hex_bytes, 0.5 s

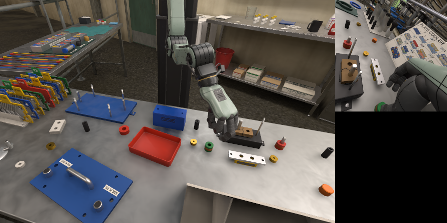R 187 420 436, -1 100 -3, 50 -2 -86, 43, tips 19 25 149, 31 87 150, 9 87 150, -13 49 79. Camera 518, 1 62 79, 100 -2 0

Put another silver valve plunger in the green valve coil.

C3B83E53E79F82680CA17800800800800800800800800800800800800
